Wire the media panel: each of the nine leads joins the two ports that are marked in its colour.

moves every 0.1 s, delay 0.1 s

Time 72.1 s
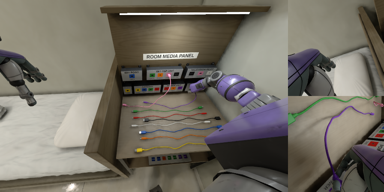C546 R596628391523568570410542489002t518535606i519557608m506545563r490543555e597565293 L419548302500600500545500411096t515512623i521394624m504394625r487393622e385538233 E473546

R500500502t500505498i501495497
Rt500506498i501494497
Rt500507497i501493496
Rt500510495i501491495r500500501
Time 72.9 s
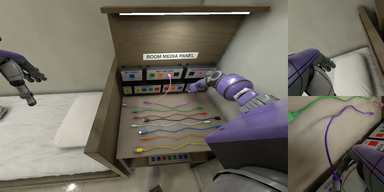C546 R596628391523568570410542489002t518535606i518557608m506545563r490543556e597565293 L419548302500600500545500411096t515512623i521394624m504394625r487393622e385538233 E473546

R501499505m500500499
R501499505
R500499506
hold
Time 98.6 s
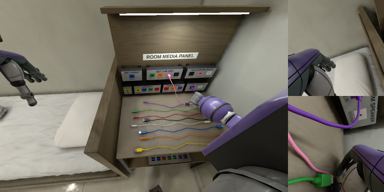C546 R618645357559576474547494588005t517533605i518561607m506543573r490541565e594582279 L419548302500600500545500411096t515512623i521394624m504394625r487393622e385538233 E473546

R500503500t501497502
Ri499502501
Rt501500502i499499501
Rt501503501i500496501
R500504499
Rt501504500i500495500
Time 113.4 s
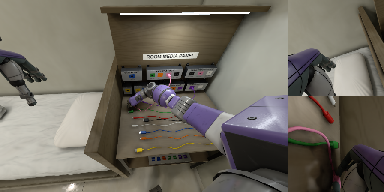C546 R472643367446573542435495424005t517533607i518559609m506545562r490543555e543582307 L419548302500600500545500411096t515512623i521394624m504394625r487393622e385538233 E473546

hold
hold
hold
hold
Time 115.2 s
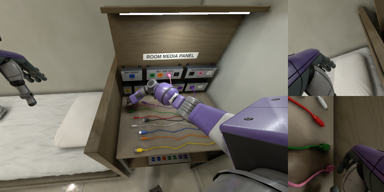C546 R474635366446573542435495424018t517524606i517570608m506544572r490540565e552582306 L419548302500600500545500411096t515512623i521394624m504394625r487393622e385538233 E473546

Rr500500501
hold
hold
hold
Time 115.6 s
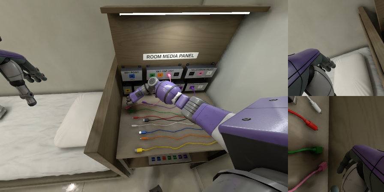C546 R474632365446573542435495424017t517524606i517570608m506543574r490540566e553582306 L419548302500600500545500411096t515512623i521394624m504394625r487393622e385538233 E473546

hold
R501499502494506501500
R502499503489511501500t500503499i500497499m500500499r500500499
R503500501486514501500t500501500i500498500m499500500r501500500
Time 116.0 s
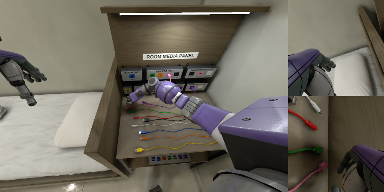C546 R474632365447574541433493426017t517524606i517570608m506543574r490540566e553582306 L419548302500600500545500411096t515512623i521394624m504394625r487393622e385538233 E473546

R503501499486515502500t500504499i500496499m500500499r500500499e509502496
R503502497486515502500t500500501i500500501m500500501r500500501
R502502497486515502500
R502503497486514501500m500500501
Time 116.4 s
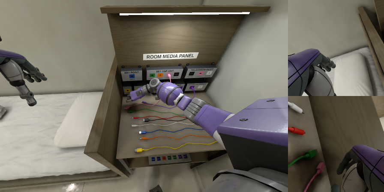C546 R476633365453581536420478445013t517527606i517567607m506543574r490540565e555583304 L419548302500600500545500411096t515512623i521394624m504394625r487393622e385538233 E473546

R501503497487514501500t500499500
R501503498487515502500
R501503497486515502500
R501502498486515502500
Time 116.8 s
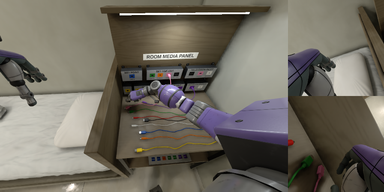C546 R477634364459587528410466471015t517526607i517568608m506543575r490540566e559585301 L419548302500600500545500411096t515512623i521394624m504394625r487393622e385538233 E473546

R501502498486514501500
R501502498487514501500
R501502499487515502500
R501504498486515502500
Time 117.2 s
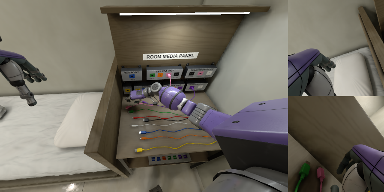C546 R477635362462591519408462497015t517526606i517568608m506543575r490540566e561586300 L419548302500600500545500411096t515512623i521394624m504394625r487393622e385538233 E473546

R500503498486515502500
R500503498486515501500
R500503498487515501500
R500503499487515502500e507497500
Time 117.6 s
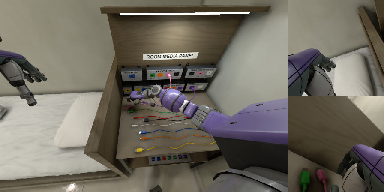C546 R477636361463592510410461521015t517526606i517568608m506543575r490540566e563587299 L419548302500600500545500411096t515512623i521394624m504394625r487393622e385538233 E473546

R500503498486514502500
R500503499486515502500
R500503498486515502500
R500504498486515502500
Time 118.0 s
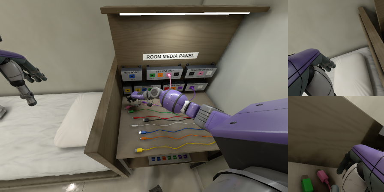C546 R477638361461592500418466546015t517526606i517568608m506543575r490540566e565586299 L419548302500600500545500411096t515512623i521394624m504394625r487393622e385538233 E473546

R500504498486515502500
R499504499487515502500
R500504498487515501500
R499504498486515501500
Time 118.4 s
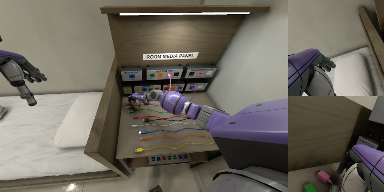C546 R477639359458590491431475568015t517526606i517568608m506543575r490540566e566586298 L419548302500600500545500411096t515512623i521394624m504394625r487393622e385538233 E473546

R499505498486515502500
R498506498486515502500
R499506498487514502500
R499503499492509501500
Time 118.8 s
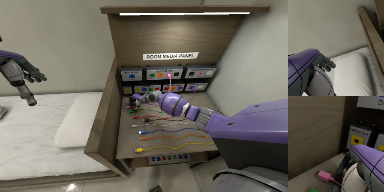C546 R477641358453587482448489585015t517526606i517568608m506543575r490540566e565588296 L419548302500600500545500411096t515512623i521394624m504394625r487393622e385538233 E473546

hold
hold
hold
R488497500
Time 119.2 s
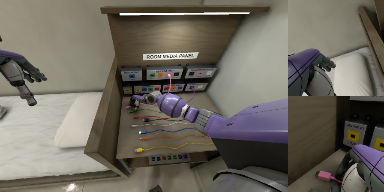C546 R476642358451585480455495589015t517526606i517568608m506543575r490540566e565589296 L419548302500600500545500411096t515512623i521394624m504394625r487393622e385538233 E473546

R478496500500499500500
R481500499
R492507500
R499509500
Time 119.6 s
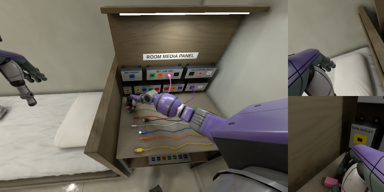C546 R470641358451585480454495589015t517526606i517568608m506543575r490540566e560589297 L419548302500600500545500411096t515512623i521394624m504394625r487393622e386538233 E473546

R500505501
R497503506
R494503512
R492502514
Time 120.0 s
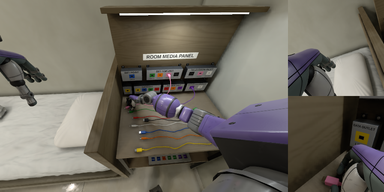C546 R470643359451585480454495589015t518526607i517568608m506543575r490540566e558590297 L419548302500600500545500411096t515512623i521394624m504394625r487393622e385538233 E473546

R493502512
R497504506
R500508501500501500500
R501507499
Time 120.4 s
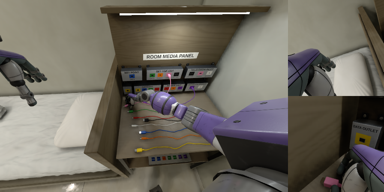C546 R467645363451585480454495589015t517526607i517568608m506543575r490540566e552589299 L419548302500600500545500411096t515512623i521394624m504394625r487393622e385538233 E473546

hold
hold
Rt499502501i500497500
Rt500505501i501495500
Ri501495500
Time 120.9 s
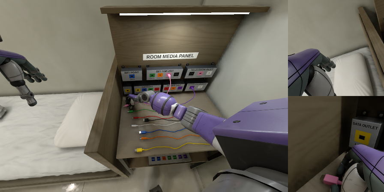C546 R467646363451585480455495589014t518526606i517567608m506543575r490540566e552589299 L419548302500600500545500411096t515512623i521394624m504394625r487393622e385538233 E473546

Rt499504500i500495500
Rt499502500i500495500
Rt499502500i501495500
Rt499502500i501494499
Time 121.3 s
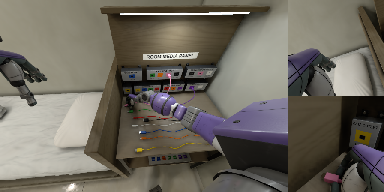C546 R467646363451585480455495589006t519531606i518561608m506543574r490540566e552589299 L419548302500600500545500411096t515512623i521394624m504394625r487393622e385538233 E473546

Rt499499500i500499499
Rt499505498i501495497m500500498r500500498
Rt500511495i502490493m500500497r500500497
Rt501515494i503486492m500500497
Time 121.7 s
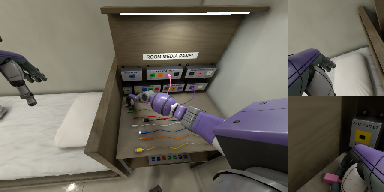C546 R467646363451585480455495589005t519531606i519559608m506543574r490540565e552589299 L419548302500600500545500411096t515512623i521394624m504394625r487393622e385538233 E473546

Rm500500497r500500497
Rt500515493i503484491m500500497r500500497
Rm500500497
Rm500500497r500500497
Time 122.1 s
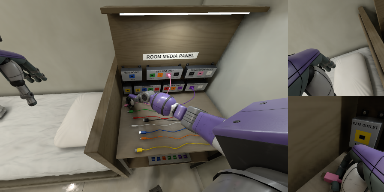C546 R467646363451585480455495589004t519532606i519559608m506543570r490540562e552589299 L419548302500600500545500411096t515512623i521394624m504394625r487393622e385538233 E473546

hold
R501500499t500518490i502482488m500500497r500501497
R503491499t502526483i504475480m500500497
R508480499t503527481i505473478m500500497r500501498
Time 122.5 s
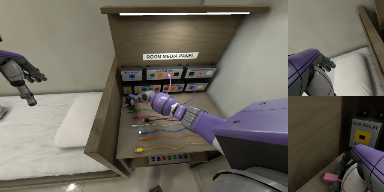C546 R468645363451585480455495589004t519533606i519559609m506543566r490541558e554589299 L419548302500600500545500411096t515512623i521394624m504394625r487393622e385538233 E473546

R518467499500504501500t503525484i505475481m500501497r500501498
R530461497500508501500t502521487i505478485m500500497r500501497
R538458496500512501500t501517490i504481488m500501498
R542458496499515501500t501519489i505480487m500501499r500501499
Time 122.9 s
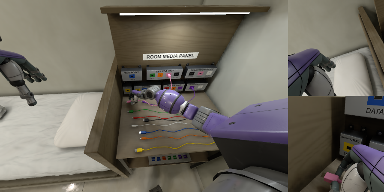C546 R476632362449585484462494592004t519533607i518559609m506544562r490542556e563588298 L419548302500600500545500411096t515512623i521394624m504394625r487393622e385538233 E473546

R543461496499516501500t501521486i505478484r500501500
R545462496499518501500t502524484i506476482
R545463496498519501500t502526481i506474479
R543466497498520501500t502529479i507472477m500500501
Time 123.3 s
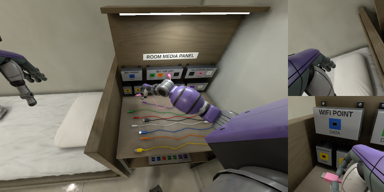C546 R494616361445584496486495599004t519533607i518559609m506545562r490543555e580584291 L419548302500600500545500411096t515512623i521394624m504394625r487393622e385538233 E473546

R541469499498520501500
R538471499499520501500i507472476e521489490
R536472500499520500500
R535474501498521500500
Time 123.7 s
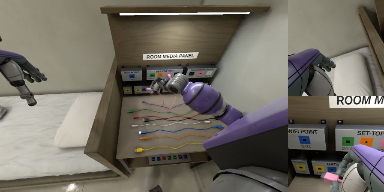C546 R513601361445583513518497598004t519533607i518559609m506545563r490543555e593579285 L419548302500600500545500411096t515512623i521394624m504394625r487393622e385538233 E473546

R535477503498521500500
R534480505498520499500
R535482506498520499500
R536486507499521499500
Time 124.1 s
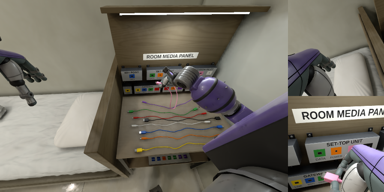C546 R525593363450583524542498591004t519533607i518559609m506545563r490543555e595577283 L419548302500600500545500411096t515512623i521394624m504394625r487393622e385538233 E473546

R538490508499521499500
R538494509499521499500e503496500
R539498510499521499500e504496500
R541500510499521498500t502527480i507473477
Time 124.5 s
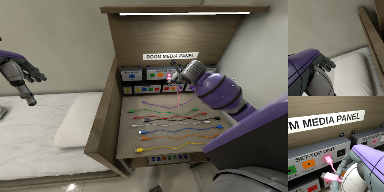C546 R543589367461584538569499572004t519533607i518559609m506545563r490543555e597576283 L419548302500600500545500411096t515512623i521394624m504394625r487393622e385538233 E473546

R542502509499520498500i507472477
R544503509499520498500t502525482i506474480
R546506510499521499500t502527480i507472477
R549507511500521498500i507473478e502498499
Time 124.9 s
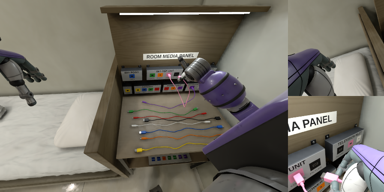C546 R562590371475585546587499549004t519533607i518559609m506545563r490543555e598576282 L419548302500600500545500411096t515512623i521394624m504394625r487393622e385538233 E473546

R552508512500520498500t502524483i506475481m500500499e503496499
R553508513500519498500i506474480e503496500
R554509514500519498500t502527480i507473477e501497503
R551510516500517498500t502528479i507472476e499497505
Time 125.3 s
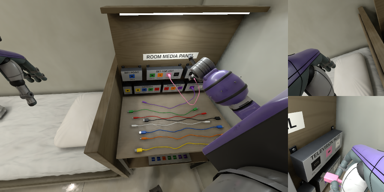C546 R581593376489586550596497527004t519533607i518559609m506545562r490543555e599575282 L419548302500600500545500411096t515512623i521394624m504394625r487393622e385538233 E473546

R544508517501514499500m500500501e497497508
R536508517500511499500e496496510
R524506516500506499500
R514503514
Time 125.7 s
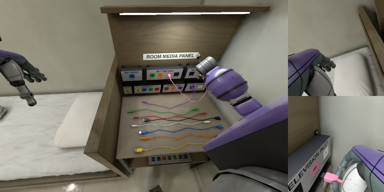C546 R599597383499586551600496509004t519533607i518559609m506545563r490543555e598573285 L419548302500600500545500411096t515512623i521394624m504394625r487393622e385538233 E473546

R506501509
Rt501525482i506474479m500500499
Rt501521486i505477484m500501498r500501499
Rt500517489i504481487
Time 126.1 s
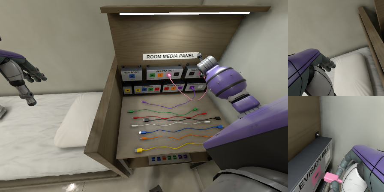C546 R601597386500586552600495508004t519533607i518559609m506545562r490543555e597572287 L419548302500600500545500411096t515512623i521394624m504394625r487393622e385538233 E473546

R500501500500501500500t499514492i503484490
R500500500500500500500
R498500502500498499500t500514492m500499501r500500501
R498499503501495499500
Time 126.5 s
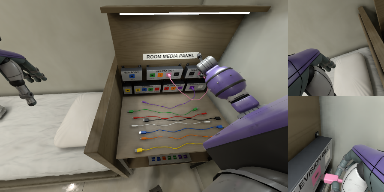C546 R601597386500586552600495508004t517533607i519559610m506546561r490544554e596573287 L419548302500600500545500411096t515512623i521394624m504394625r487393622e385538233 E473546

R498499503
R499499503
hold
hold
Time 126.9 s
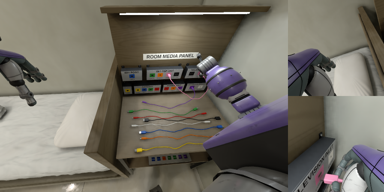C546 R600597387499585552599494512004t517533607i519559610m506545562r490544555e597572287 L419548302500600500545500411096t515512623i521394624m504394625r487393622e385538233 E473546

hold
R500500499500506500500
R500500498500511500500
R500500499500512500500
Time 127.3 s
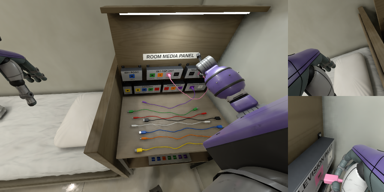C546 R600597387501585552600494507004t517533607i519559610m506545562r490544555e596573288 L419548302500600500545500411096t515512623i521394624m504394625r487393622e385538233 E473546

R500500500500509500500
R500500501500505500500
hold
R500500501
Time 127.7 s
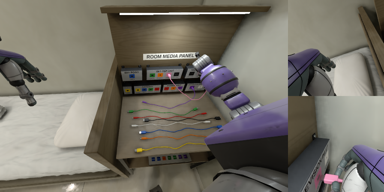C546 R601597387507585552600495496004t517533607i519559610m506545562r490544555e592574291 L419548302500600500545500411096t515512623i521394624m504394625r487393622e385538233 E473546

Rt503514492m500500501
hold
hold
hold
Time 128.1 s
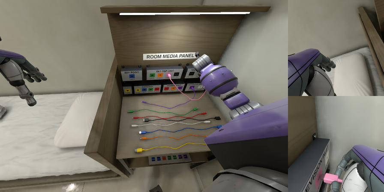C546 R601597387507585552600495496004t519533607i519559609m506545563r490544555e592574292 L419548302500600500545500411096t515512623i521394624m504394625r487393622e385538233 E473546

hold
hold
R500500500499496500500
R500500500498492500500
R500500500499493500500
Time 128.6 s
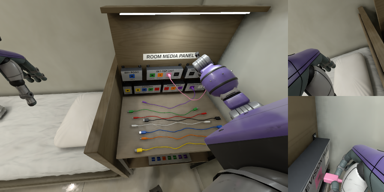C546 R601597387505586551600495499004t519533607i519559609m506545563r490544555e593573291 L419548302500600500545500411096t515512623i521394624m504394625r487393622e385538233 E473546

hold
hold
hold
hold
hold
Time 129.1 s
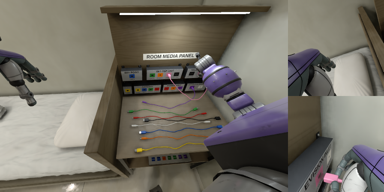C546 R601597387503586551600495504004t519533607i519559609m506545563r490544555e594573290 L419548302500600500545500411096t515512623i521394624m504394625r487393622e385538233 E473546

R500499501
R500499503500499499500
R500500504
R500500504500500500500
R500500504
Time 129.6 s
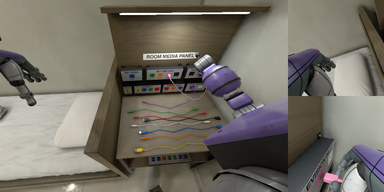C546 R601597388503586551600494505004t519533607i519559609m506545563r490544555e594573291 L419548302500600500545500411096t515512623i521394624m504394625r487393622e385538233 E473546

Rt502517490i503481487
Rt503520489i504479485
Rt504522486i505476482
Rt504525484i506475480
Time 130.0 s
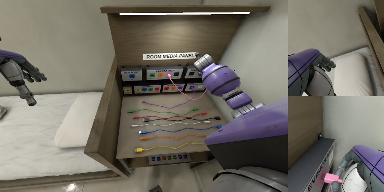C546 R601597389503586551600494504004t518533607i518559609m506545563r490544555e593573291 L419548302500600500545500411096t515512623i521394624m504394625r487393622e385538233 E473546

Rt504528481i507473478
Rt503529479i507472476
hold
hold
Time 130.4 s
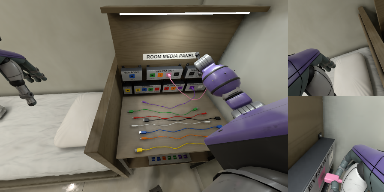C546 R601597389503586551600494505004t519533607i518559609m506545563r490544555e593573291 L419548302500600500545500411096t515512623i521394624m504394625r487393622e385538233 E473546

hold
hold
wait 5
R499501503500500503500
R499501504500500504500
